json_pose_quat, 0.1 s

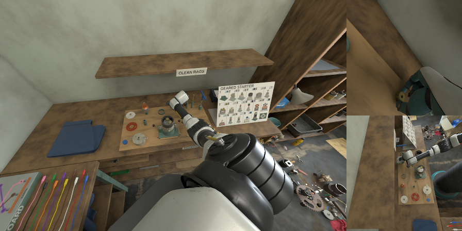R 503 -596 39, -14 -22 -97, 85 -53 0, 9, tips 15 30 125, 15 64 126, 6 43 74, -9 40 66, -21 39 60. Base. Head -44 49. Camera 50 -60 724, 47 -46 -75, -69 -72 0
{"arm": {"position": [0.503, -0.596, 0.039], "rotation": [0.063, 0.866, 0.482, -0.114], "gripper": 0.009, "thumb": [0.015, 0.030, 0.125], "index": [0.015, 0.064, 0.126], "middle": [0.006, 0.043, 0.074], "ring": [-0.009, 0.040, 0.066], "little": [-0.021, 0.039, 0.060]}, "base": [0.000, 0.000, 0.000], "head": [-0.768, 0.847]}

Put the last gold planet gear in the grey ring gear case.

{"arm": {"position": [0.502, -0.596, 0.039], "gripper": 0.000, "thumb": [0.015, 0.035, 0.123], "index": [0.016, 0.055, 0.123], "middle": [0.006, 0.043, 0.072], "ring": [-0.010, 0.040, 0.063], "little": [-0.021, 0.039, 0.058]}, "head": [-0.766, 0.847]}
